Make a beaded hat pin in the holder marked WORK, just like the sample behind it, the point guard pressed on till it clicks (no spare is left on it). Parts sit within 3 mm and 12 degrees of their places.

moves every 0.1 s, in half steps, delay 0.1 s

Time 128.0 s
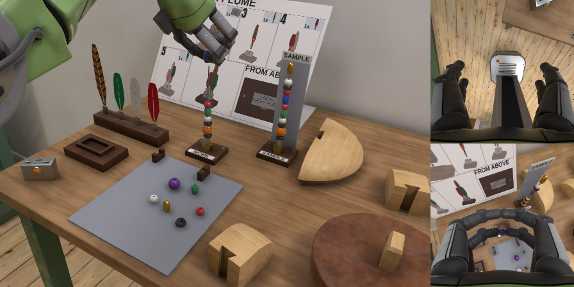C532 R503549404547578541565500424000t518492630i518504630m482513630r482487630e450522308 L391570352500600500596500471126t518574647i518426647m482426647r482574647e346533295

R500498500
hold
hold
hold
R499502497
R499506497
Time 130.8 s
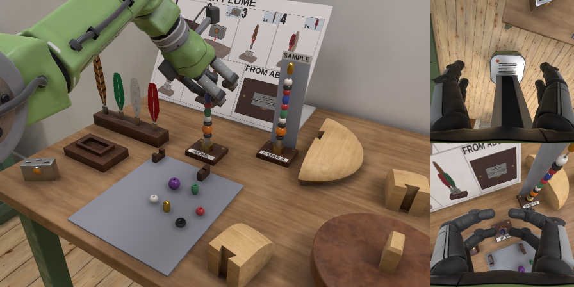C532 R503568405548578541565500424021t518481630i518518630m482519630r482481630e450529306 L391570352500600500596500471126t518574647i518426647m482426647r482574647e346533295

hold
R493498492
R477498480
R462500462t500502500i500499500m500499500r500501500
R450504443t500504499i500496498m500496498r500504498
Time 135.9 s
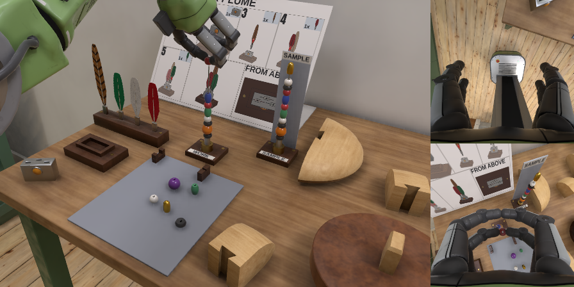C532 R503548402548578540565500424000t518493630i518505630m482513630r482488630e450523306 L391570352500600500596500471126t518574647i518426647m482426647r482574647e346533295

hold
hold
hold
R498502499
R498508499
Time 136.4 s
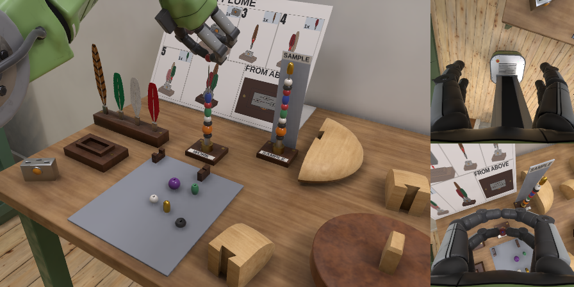C532 R503548404548578541565500424000t518493630i518505630m482513630r482488630e450522309 L391570351500600500596500471126t518574647i518426647m482426647r482574647e346533295

R498512499
R498516499
R498522499
R499528497
R499540497
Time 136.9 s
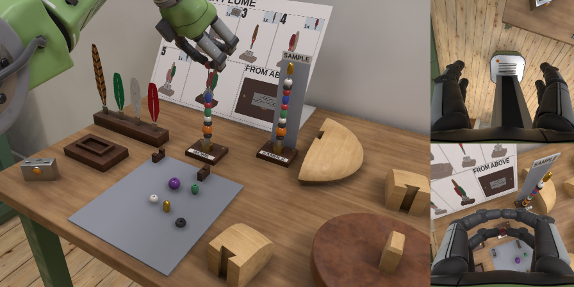C532 R503553405547578541565500424000t518493630i518505630m482513630r482488630e450524308 L391570352500600500596500471126t518574647i518426647m482426647r482574647e346533295

R499548497
R498540499
R499526497
R499512497
hold
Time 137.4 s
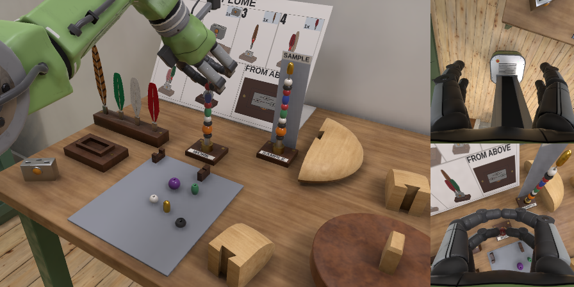C532 R503563405548578541565500424000t518493630i518505630m482513630r482488630e450527307 L391570352500600500596500471126t518574647i518426647m482426647r482574647e346533295

hold
hold
Rt500498499i500501499m500499499r500501499
Rt500492500i500509500m500503500r500496500
Rt500488502i500514501m500506501r500493501
Rt500490501i500513501m500507500r500493500
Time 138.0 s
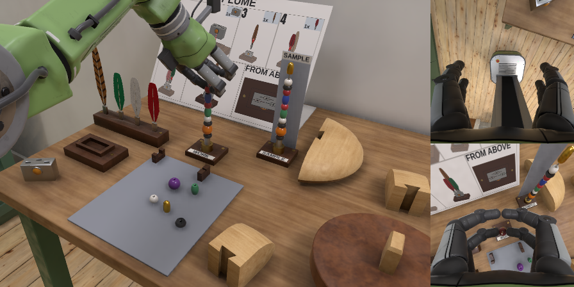C532 R503564405548578541565500424005t518488630i518509629m482515630r482486630e450528307 L391570352500600500596500471126t518574647i518426647m482426647r482574647e346533295

Rt500494500m500505500r500495501
Rr500498500
hold
R496498495
R483498486500504500500
R468498472500510500500t500502500
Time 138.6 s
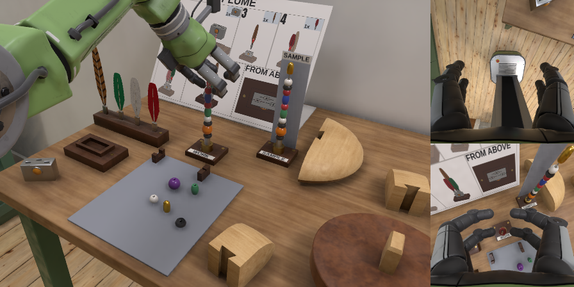C532 R503563405548578541565500424024t518480630i518520630m482520630r482480631e450528306 L391570352500600500596500471126t518574647i518426647m482426647r482574647e346533295

R453502454500516500500t500501500i500499500m500498500r500501500
R447508437501520498500
R462528422498528499500
R487546411498534499500
R500554408500534500500
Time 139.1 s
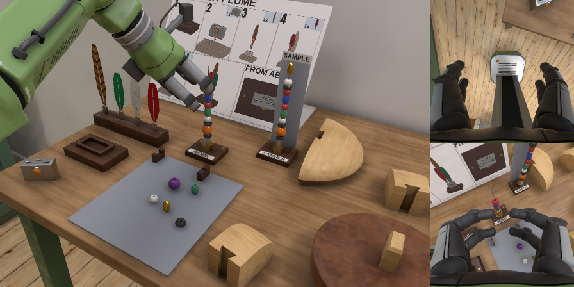C532 R493565393553577535555501416022t518481630i518519630m482519630r482481630e443533296 L391570351500600500596500471126t518574647i518426647m482426647r482574647e346533295

R505556408500534500500
R506556409497536501500
R506556409497536501500
R503552414498534499500
R503548423498530499500
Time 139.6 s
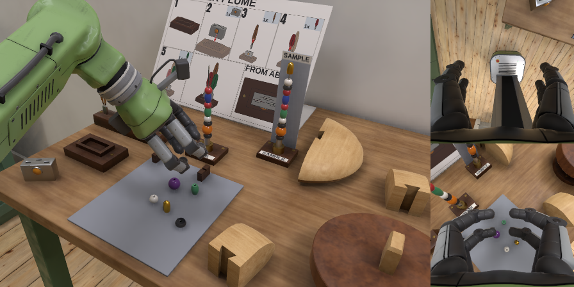C532 R494581367561578515523501403022t518481630i518519630m482518630r482481630e439541282 L391570352500600500596500471126t518574647i518426647m482426647r482574647e346533295

R502540437498524499500
R502530448500520500500
R502520464500514500500
R502514476498508499500
R501506487498504499500
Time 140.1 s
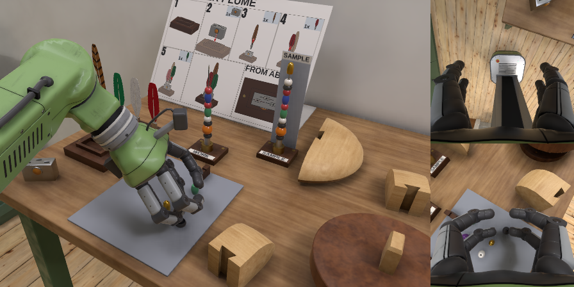C532 R495590351563578503503501400022t518481630i518519630m482518630r482481630e438544274 L391570351500600500596500471126t518574647i518426647m482426647r482574647e346533295

R499502495500502500500
R498498499
hold
R498500499
R498510499
R498522499
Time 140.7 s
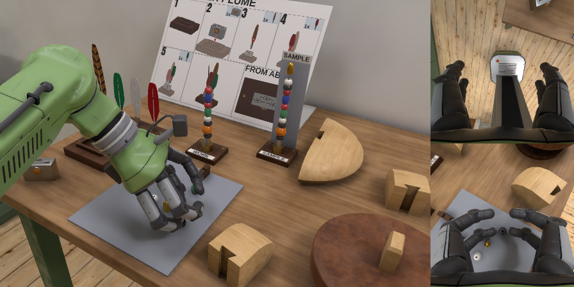C532 R495592349563578501501500400022t518481630i518519630m482518630r482481630e438544274 L391570352500600500596500471126t518574647i518426647m482426647r482574647e346533295

R501524498
R501520498
R498514499
R498508499
hold
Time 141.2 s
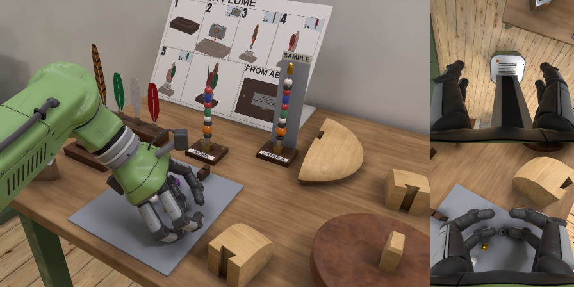C532 R495597349563578500501500400022t518481630i518519630m482518630r482481630e438545274 L391570352500600500596500471126t518574647i518426647m482426647r482574647e346533295

hold
Rt500502500i500498500m500498500r500502500
Rt500504500i500495500m500495500r500505500
Rt500504500
Rt500504500i500495500m500495500r500505500
Rt500503500i500495500m500500501r500500501
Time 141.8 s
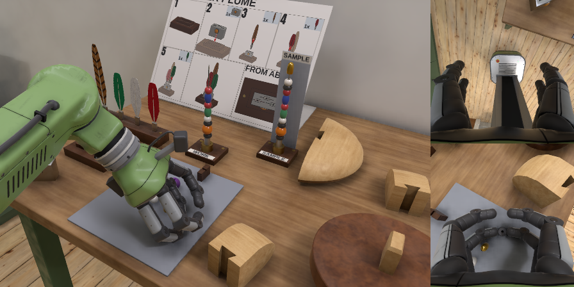C532 R495598349563578501501500400014t518485630i518515630m482515630r482485630e438545274 L391570351500600500596500471126t518574647i518426647m482426647r482574647e346533295

Rt500503500i500495500m500501500r500499500
Rt500503500i500495500
Rt500504500i500495500
Rt500504500i500495500
Rt500504500i500495500
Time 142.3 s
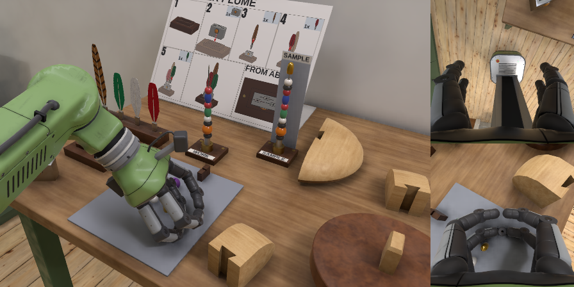C532 R495598349563578501501500400002t518490631i518508631m482515630r482484630e438545274 L391570352500600500596500471126t518574647i518426647m482426647r482574647e346533295

Rt500503500
Rt500503500
Rt500504499
Rt500500499i500497498m500498499r500502499
Rt500502498i500493496m500495498r500506498
Rt500502497i500493495m500494497r500506497
Rt500503498i500494497m500495498r500505498
Ri500495497
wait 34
R499480497
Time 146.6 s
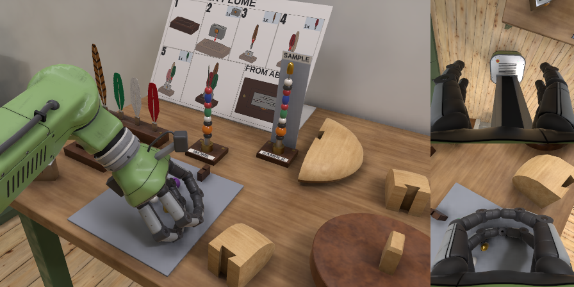C532 R495598349563578501501500400000t518492630i518504630m482514630r482486630e438545274 L391570351500600500596500471126t518574647i518426647m482426647r482574647e346533295

R500456500
R501432510500496500500t500503498i500494497m500495498r500505498
R502418520500490500500
R505414542500482500500
R509420565500472500500
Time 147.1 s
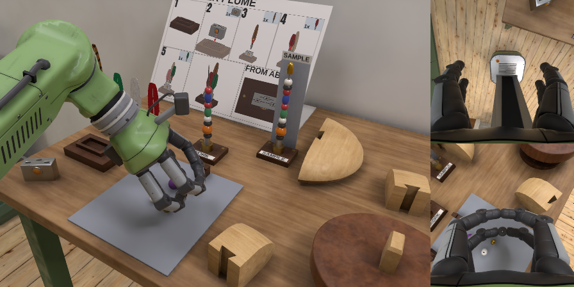C532 R495585352563578503505501400000t518492630i518504630m482514630r482486630e438542275 L391570351500600500596500471126t518574647i518426647m482426647r482574647e346533295

R512426579500466500500
R512428579500466500500
R512428579500466500500
R512428579501464498500
R512428579503464499500
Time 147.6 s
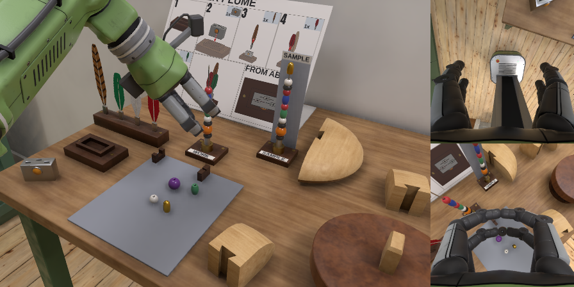C532 R498565372559578520533500406000t518492630i518504630m482514630r482486630e442536287 L391570352500600500596500471126t518574647i518426647m482426647r482574647e346533295

R512432579502466501500
R512444579502468501500
R512460579501474498500
R508478570503480499500
R506492557502486501500
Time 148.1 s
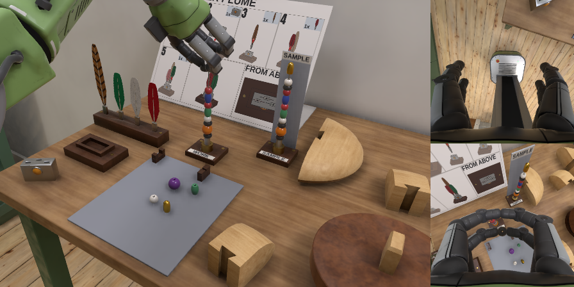C532 R502549397551578537560499420000t518492630i518504630m482514630r482486630e448526302 L391570351500600500596500471126t518574647i518426647m482426647r482574647e346533295

R504500537502492501500
R501500522502496501500
R499500509
hold
R499498497501498498500
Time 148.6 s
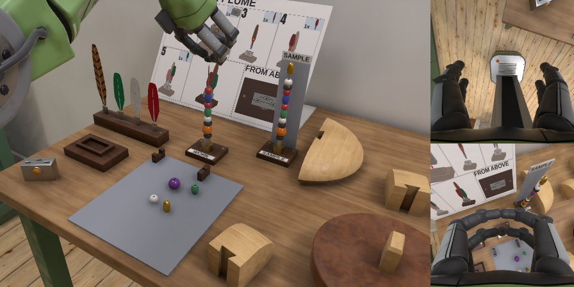C532 R503549405548578540564500424000t518492630i518504630m482514630r482486630e450522309 L391570351500600500596500471126t518574647i518426647m482426647r482574647e346533295

hold
hold
R499502497
R499508497
R499510497
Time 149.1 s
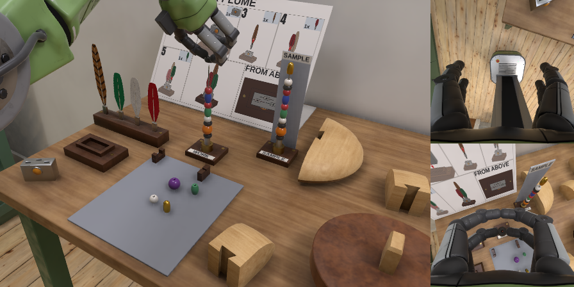C532 R503549405548578541565500424000t518492630i518504630m482514630r482486630e450523309 L391570352500600500596500471126t518574647i518426647m482426647r482574647e346533295

R499512497
R499516497
R499520497
R499530497
R499538497
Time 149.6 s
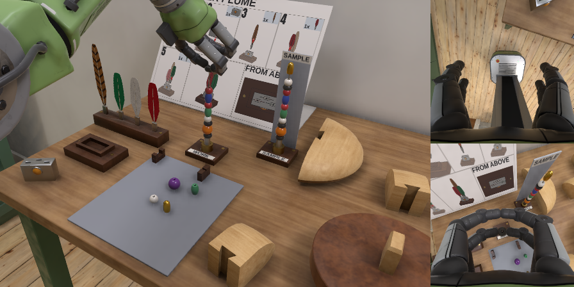C532 R503554405548578541565500424000t518492630i518504630m482514630r482486630e450524308 L391570351500600500596500471126t518574647i518426647m482426647r482574647e346533295

R499534497
R498522499
R498510499
hold
hold
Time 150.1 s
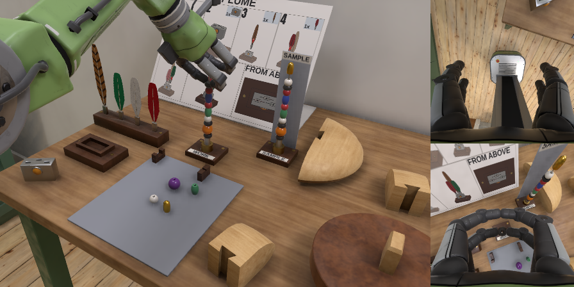C532 R503561405548578541565500424000t518492630i518504630m482514630r482486630e450527307 L391570352500600500596500471126t518574647i518426647m482426647r482574647e346533295

hold
Rt500502498i500496497m500496498r500504498
Rt500496500i500505499m500501499r500500499
Rt500489500i500514500m500506500r500495500
Rt500487502i500517501m500508501r500493501
Rt500490501r500493501
hold
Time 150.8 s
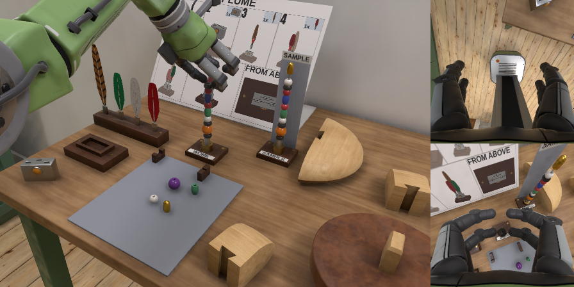C532 R503561405548578541565500424015t518483631i518514630m482518630r482482630e450527307 L391570352500600500596500471126t518574647i518426647m482426647r482574647e346533295

Rt500499499m500501500
hold
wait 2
R490498490500502500500
R475498476502506501500
R456502461502510501500t500502500i500499499m500499500r500501500
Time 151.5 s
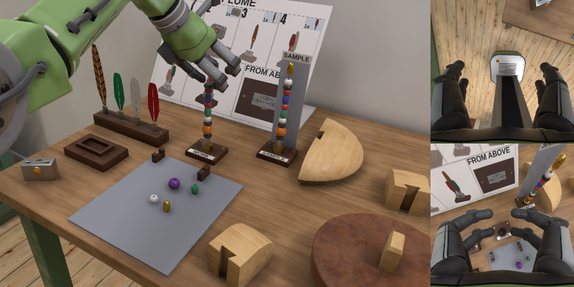C532 R503561404548578541565500424027t518479630i518521631m482521631r482478631e449527306 L391570352500600500596500471126t518574647i518426647m482426647r482574647e346533295

R441506445500514500500t500504499i500495498m500496498r500504498
R442524432498518499500t500503500i500497500m500498500r500502500
R458550425498524499500t500501500i500499500m500499500r500502500
R469570422500530500500t500502499i500497499m500496499r500504499
R474576420500532500500t500499500i500499500m500499500r500501500
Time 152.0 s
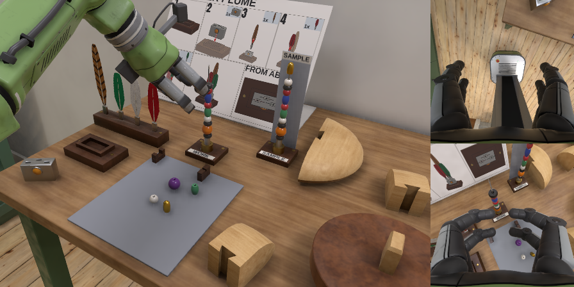C532 R490566389553577534553500415021t518482630i518518630m482519630r482481630e442535294 L391570351500600500596500471126t518574647i518426647m482426647r482574647e346533295

R477574424497530501500t500501500i500496499m500496499r500503499
R478570430497528501500t500500501i500501501m500501501r500500501
R480560438500524500500t500500501
R483548449500518500500m500501501r500499501
R487534462500514500500
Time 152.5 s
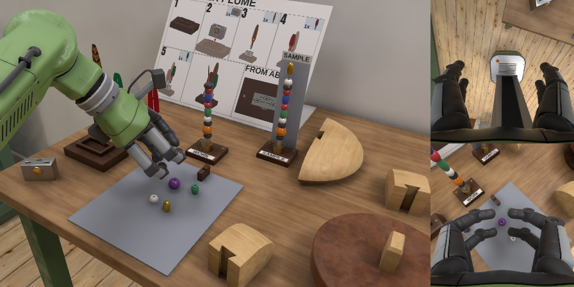C532 R484586370560578519529501404018t518482630i518517630m482517630r482483630e437542281 L391570352500600500596500471126t518574647i518426647m482426647r482574647e346533295

R490524473500510500500
R496514484498506499500
hold
hold
hold
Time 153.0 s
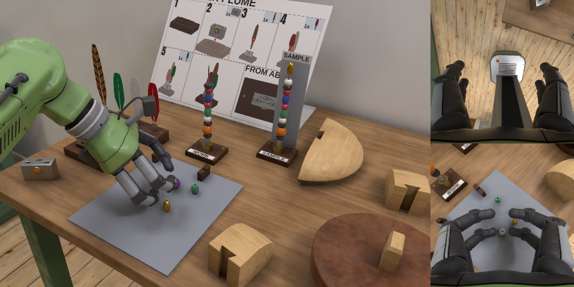C532 R483591363562577514522500402020t518482631i518518630m482518630r482482630e436544278 L391570352500600500596500471126t518574647i518426647m482426647r482574647e346533295

R498510499
R497522498
R497524498
R499520497t500503500i500497500m500497500r500503500
R501514498t500506500i500495500m500495500r500505500
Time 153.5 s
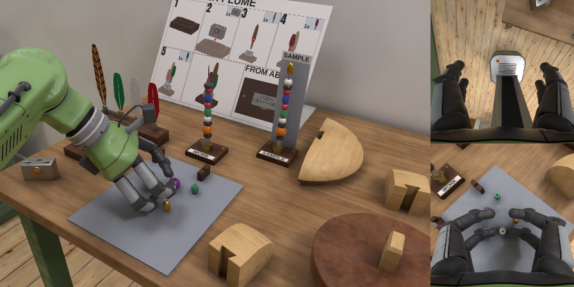C532 R482595363562577513522500402020t518482631i518518630m482518630r482482630e436545278 L391570351500600500596500471126t518574647i518426647m482426647r482574647e346533295

R500510500
Rt500504500i500495500m500495500r500505500
Rt500503500i500495500m500500501r500502500
Rt500503500i500495500m500501500r500499500
R499500497t500503500i500495500
